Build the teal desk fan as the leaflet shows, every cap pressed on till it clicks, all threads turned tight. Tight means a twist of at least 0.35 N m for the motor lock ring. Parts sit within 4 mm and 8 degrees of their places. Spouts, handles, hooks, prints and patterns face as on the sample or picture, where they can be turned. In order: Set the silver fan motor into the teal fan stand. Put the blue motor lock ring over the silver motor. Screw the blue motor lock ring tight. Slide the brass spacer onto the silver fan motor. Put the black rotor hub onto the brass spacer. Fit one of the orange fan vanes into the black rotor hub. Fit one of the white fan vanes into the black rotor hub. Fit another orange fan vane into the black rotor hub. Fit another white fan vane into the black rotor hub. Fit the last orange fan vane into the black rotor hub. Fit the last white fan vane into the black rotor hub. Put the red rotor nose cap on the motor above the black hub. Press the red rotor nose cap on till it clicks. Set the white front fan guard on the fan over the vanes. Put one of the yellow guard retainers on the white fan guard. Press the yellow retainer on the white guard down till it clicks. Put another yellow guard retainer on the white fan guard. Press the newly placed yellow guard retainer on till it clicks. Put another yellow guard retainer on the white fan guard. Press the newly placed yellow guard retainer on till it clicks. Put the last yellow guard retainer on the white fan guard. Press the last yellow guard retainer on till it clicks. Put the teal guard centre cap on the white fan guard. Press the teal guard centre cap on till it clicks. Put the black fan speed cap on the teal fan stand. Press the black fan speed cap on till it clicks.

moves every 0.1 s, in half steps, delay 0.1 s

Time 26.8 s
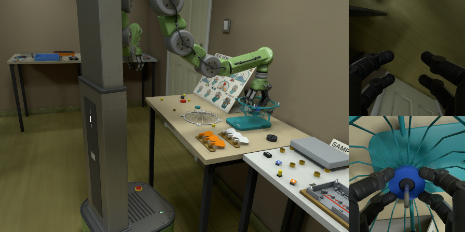C521 R610602574501600500400501493030t519477646i518523645m482523646r482477645e539548547 L437587712500600500417500555035t518526647i518475647m482475647r482525647e434552641

R500512497502616501500
R500512497502614501500i501471488m501469486r501529488
R498512496500616500500i501471488m501469486r501529488
R500512497500616500500i501471488m501469486r501529488
R500512497500616500500i501471488m501469486r501529488
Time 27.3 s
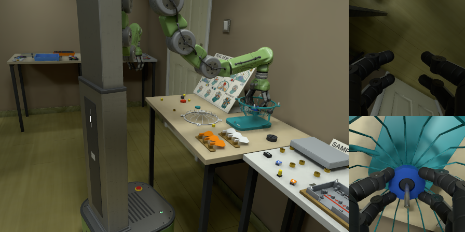C521 R610602574500600500442500582030t519477646i518523645m482523646r482477645e539549547 L437587712500600500417500555035t518526647i518475647m482475647r482525647e434552641

R500510497500616500500i501471488m501470486r501529488
R500510497500616500500i501471488m501470486r501529488
R500512497502616501500i501472489m501470487r501529488
R498510496502616501500i501472489m501470487r501529488
R498510496500616500500i501472489m501470487r501529488
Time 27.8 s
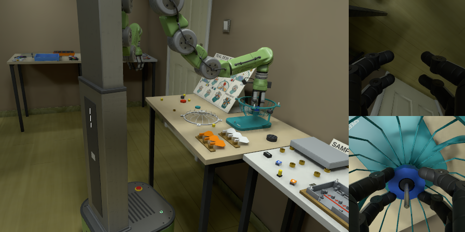C521 R611602574500600500540500592029t519477646i518523645m482523646r482477645e539550547 L437587712500600500417500555035t518526647i518475647m482475647r482525647e434552641

R500512497499616502500i501472488m501470486r501529488
R498510496502614501500i501472489m501470487r501529488
R498510496502614501500i501472489m501470487r501529488
R498510496500616500500i501472489m501470487r501529488
R497510498500608500500i501472489m501470487r501529488
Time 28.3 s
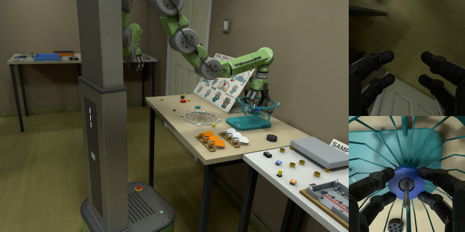C521 R611602574500600500599500514029t519477646i518523645m482522646r482477645e539551547 L437587712500600500417500555035t518526647i518475647m482475647r482525647e434552641

R497510498500570500500i501472489m501470487r501529488
R500510497502528501500i501472489m501470487r501529488
R500510497500506500500i501472489m501470487r501529488
Ri501472489m501470487r501529488
Ri501472489m501470487r501529488
